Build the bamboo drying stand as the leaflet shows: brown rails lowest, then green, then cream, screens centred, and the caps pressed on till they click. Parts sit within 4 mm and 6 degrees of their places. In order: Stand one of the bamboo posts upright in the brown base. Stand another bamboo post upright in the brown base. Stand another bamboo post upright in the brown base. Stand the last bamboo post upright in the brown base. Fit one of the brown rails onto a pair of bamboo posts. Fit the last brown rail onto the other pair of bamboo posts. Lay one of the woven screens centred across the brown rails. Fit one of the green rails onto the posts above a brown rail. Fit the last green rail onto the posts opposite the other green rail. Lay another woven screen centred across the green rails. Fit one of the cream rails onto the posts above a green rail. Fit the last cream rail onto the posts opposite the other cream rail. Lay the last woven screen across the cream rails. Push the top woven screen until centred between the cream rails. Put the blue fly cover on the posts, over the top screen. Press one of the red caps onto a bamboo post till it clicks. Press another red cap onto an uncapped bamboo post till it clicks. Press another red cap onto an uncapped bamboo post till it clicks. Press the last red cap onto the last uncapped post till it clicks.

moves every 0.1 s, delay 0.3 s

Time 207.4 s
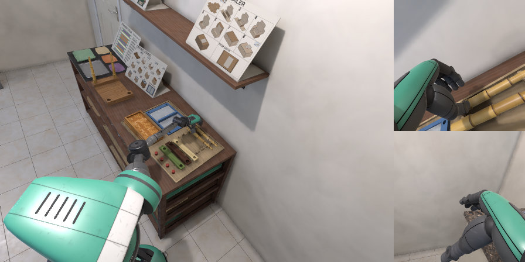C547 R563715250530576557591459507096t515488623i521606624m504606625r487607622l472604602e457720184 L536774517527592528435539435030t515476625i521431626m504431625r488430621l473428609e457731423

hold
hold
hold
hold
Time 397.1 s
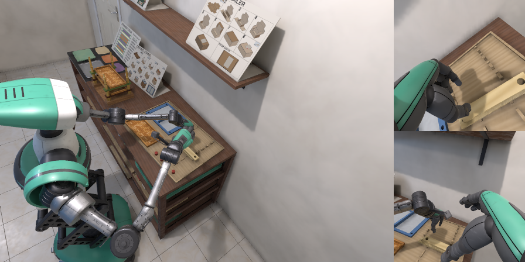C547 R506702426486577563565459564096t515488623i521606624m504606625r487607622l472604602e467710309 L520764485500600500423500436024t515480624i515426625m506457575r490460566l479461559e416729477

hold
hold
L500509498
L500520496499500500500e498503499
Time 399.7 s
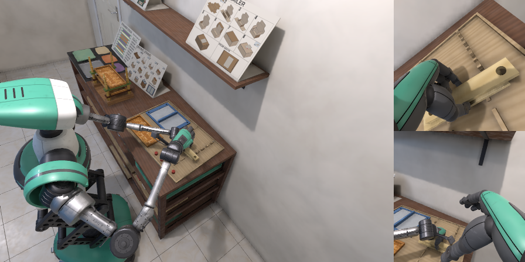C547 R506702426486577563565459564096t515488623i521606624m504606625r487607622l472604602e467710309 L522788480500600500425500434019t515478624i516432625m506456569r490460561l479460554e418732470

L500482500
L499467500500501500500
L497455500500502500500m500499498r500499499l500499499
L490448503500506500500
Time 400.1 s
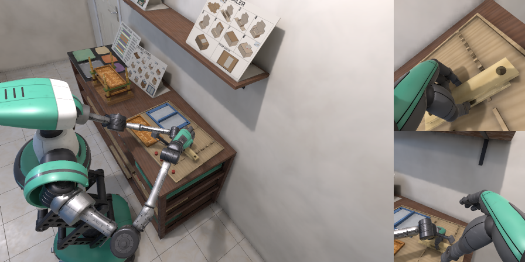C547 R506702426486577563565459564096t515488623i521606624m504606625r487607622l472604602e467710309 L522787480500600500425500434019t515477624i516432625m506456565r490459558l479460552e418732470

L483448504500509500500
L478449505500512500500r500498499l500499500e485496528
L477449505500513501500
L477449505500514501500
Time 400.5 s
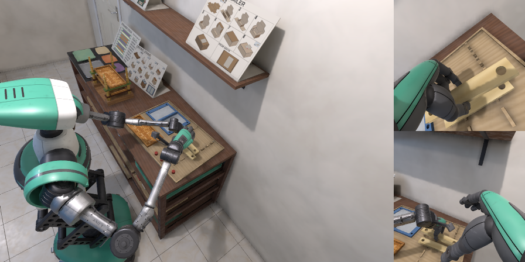C547 R506702426486577563565459564096t515488623i521606624m504606625r487607622l472604602e467710309 L521771480501600500423500436019t515477624i516432625m506456563r490458557l478459551e416731475

L476450505500514501500
L474451505500515501500
L472453506500516501500
L469457507499517500500
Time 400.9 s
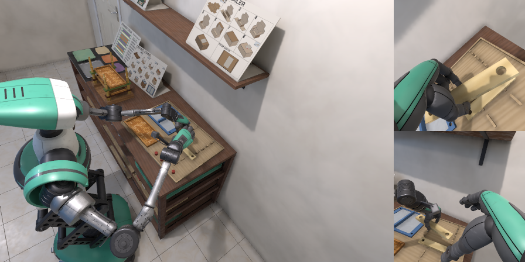C547 R506702426486577563565459564096t515488623i521606624m504606625r487607622l472604602e467710309 L511748482500600500412500452019t515477624i516432625m506455563r490457556l478458551e410729485

L467463507499519500500
L465471507500519501500
L466478507500519501500
L466485507499519501500
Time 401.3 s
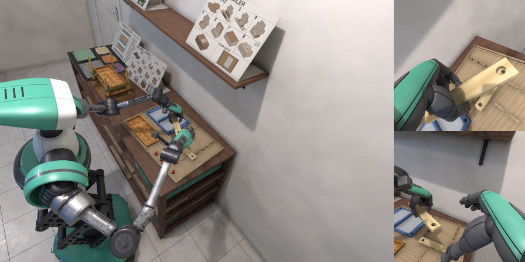C547 R506702426486577563565459564096t515488623i521606624m504606625r487607622l472604602e467710309 L499730484501600499404500473019t515477624i516432625m506455563r490457556l478458551e404726493

L466491507499520501500
L466496507500520501500
L466498508500519501500
L466499507499519501500
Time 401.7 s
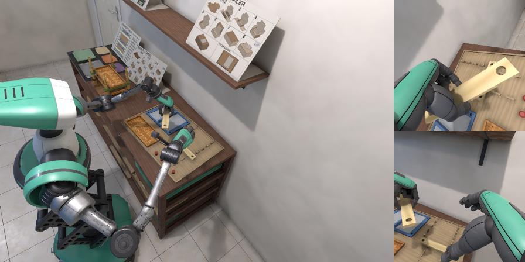C547 R506702426486577563565459564096t515488623i521606624m504606625r487607622l472604602e467710309 L485722487500600499400500500019t515477624i516432625m506455563r490457556l478458551e396725500

L468499507499518501500
L475500505499515501500
L482500504499511501500
L491500502
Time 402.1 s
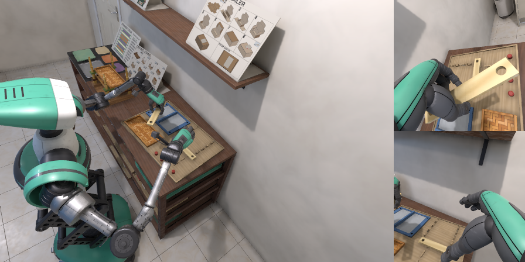C547 R506702426486577563565459564096t515488623i521606624m504606625r487607622l472604602e467710309 L471721489499600499404500527019t515477624i516432625m506455563r490457556l478458551e385725505

L497500501500502500500
hold
L500499500
hold
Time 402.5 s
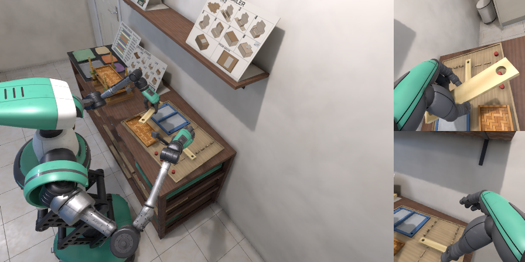C547 R506702426486577563565459564096t515488623i521606624m504606625r487607622l472604602e467710309 L465721491499600499408499539019t515477624i516432625m506455563r490457556l478458551e379726506

B499501500
B498503499
B497506498
B496508497
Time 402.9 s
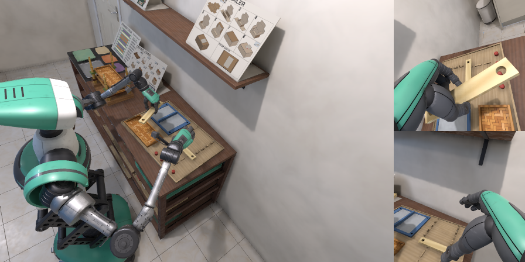C547 R506702426486577563565459564096t515488623i521606624m504606625r487607622l472604602e467710309 L465721491499600499408499539019t515477624i516432625m506455563r490457556l478458551e379726506

B494510497
B493513496
B492516495
B490518494
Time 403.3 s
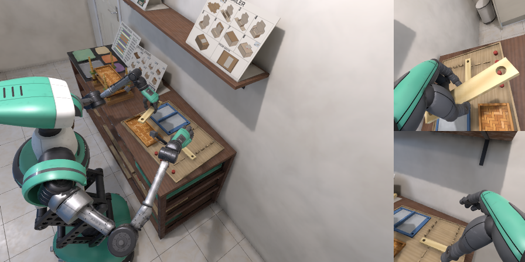C547 R504702427487577563565459564096t515488623i521606624m504606625r487607622l472604602e465710310 L464721492499600499408499540019t515477624i516432625m506455563r490457556l478458551e378726508

B489519494
B488522493
B487525493
B485527492
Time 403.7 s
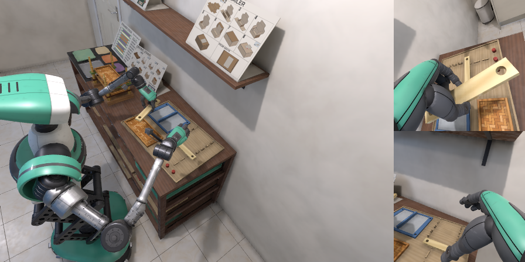C547 R499702430487577563566459563096t515488623i521606624m504606625r487607622l472604602e458710313 L459721496499600499409499541019t515477624i516432625m506455563r490457556l478458551e374726512

B484528491
B483531490
B482533490
B481535490
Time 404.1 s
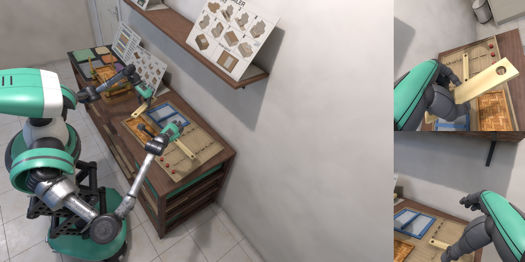C547 R490702435489577563568459562096t515488623i521606624m504606625r487607622l472604602e448710319 L453721501499600499410499543019t515477624i516432625m506455563r490457556l478458551e368726519

B480536489
B479538488
B478540487
B478542487
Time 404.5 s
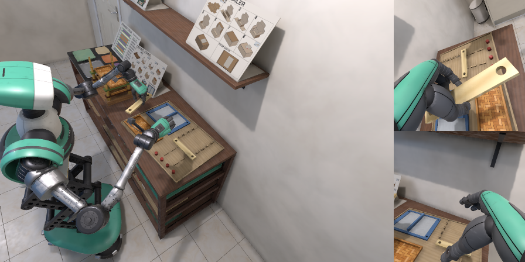C547 R481702441490577563569459560096t515488623i521606624m504606625r487607622l472604602e434710327 L445721508499600499411499545019t515477624i516432625m506455563r490457556l478458551e360726529

B477543487
B476544487
B475546486
B475547485
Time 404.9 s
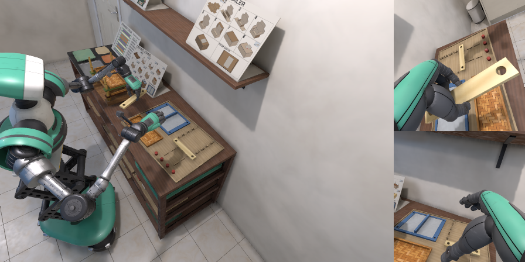C547 R467702450493577564571459557096t515488623i521606624m504606625r487607622l472604602e418710337 L433721519499600499413499549019t515477624i516432625m506455563r490457556l478458551e351726542

B474548485
B473549485
B473550485
B473551484
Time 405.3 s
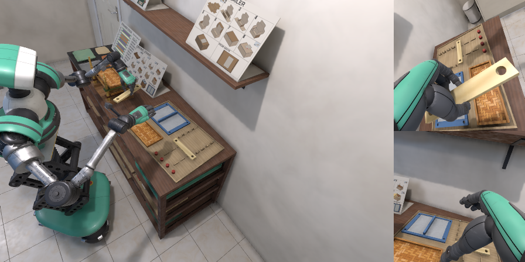C547 R453702461496577564574459554096t515488623i521606624m504606625r487607622l472604602e400710349 L422721531499600499415499552019t515477624i516432625m506455563r490457556l478458551e341726557

B472551484
B472552484
B472552484
B472553484
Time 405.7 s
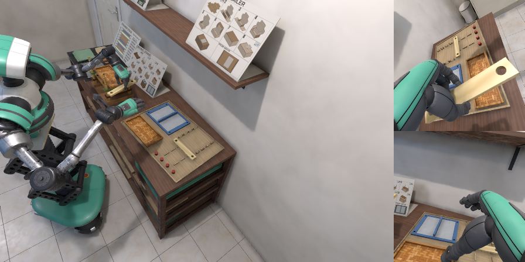C547 R438702473498577564576459551096t515488623i521606624m504606625r487607622l472604602e380710363 L411721544499600499417499556019t515477624i516432625m506455563r490457556l478458551e330726573

B471553484
B471553484
B471553484
B472553484
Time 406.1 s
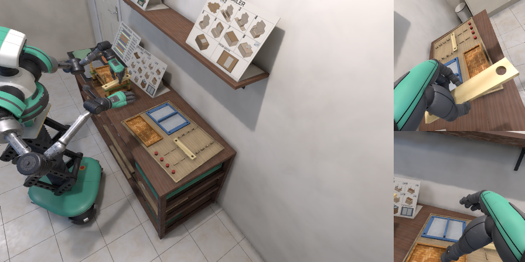C547 R425702484501577564578459548096t515488623i521606624m504606625r487607622l472604602e360710379 L400721556499600499419499559019t515477624i516432625m506455563r490457556l478458551e320726591

B472553483
B472552484
B472552484
B472551484
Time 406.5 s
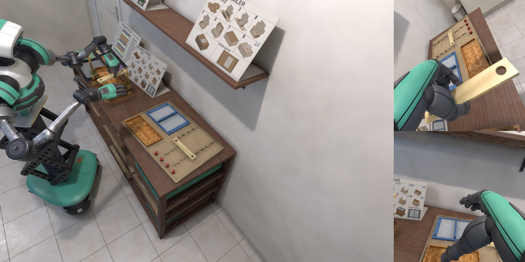C547 R409702500504577564580459543096t515488623i521606624m504606625r487607622l472604602e341710396 L388721573499600499423500563019t515477624i516432625m506455563r490457556l478458551e311726610

B472551484
B473550485
B474549485
B474547485
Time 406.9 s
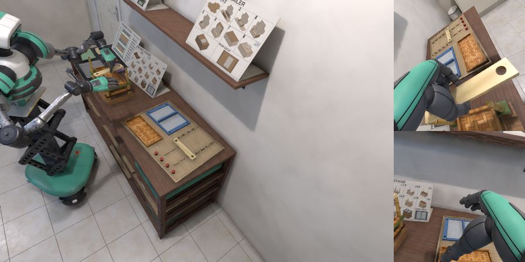C547 R395702514507577564582459540096t515488623i521606624m504606625r487607622l472604602e322710413 L378721588499600499426499567019t515477624i516432625m506455563r490457556l478458551e303726628

B475547486
B476546486
B476544487
B476542487
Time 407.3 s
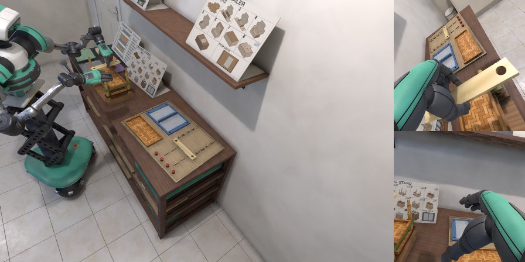C547 R383702528510577563584459536096t515488623i521606624m504606625r487607622l472604602e306710431 L369721603499600499429499570019t515477624i516432625m506455563r490457556l478458551e295726646

B478541487
B479540487
B479538489
B480536489
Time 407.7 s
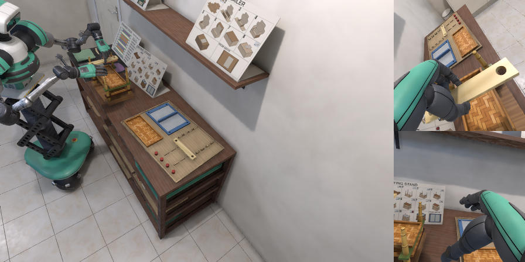C547 R373702541513577563585459533096t515488623i521606624m504606625r487607622l472604602e292710447 L362721616499600499431500573019t515477624i516432625m506455563r490457556l478458551e290726663

B482534489
B483532490
B483530491
B484528491
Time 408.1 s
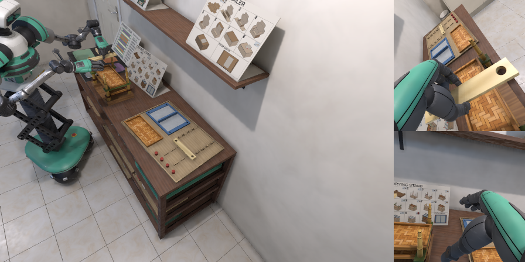C547 R364702553515577562586459530096t515488623i521606624m504606625r487607622l472604602e280710461 L356721628499600499434500575019t515477624i516432625m506455563r490457556l478458551e285726677

B486526492
B487524493
B488522494
B489520494
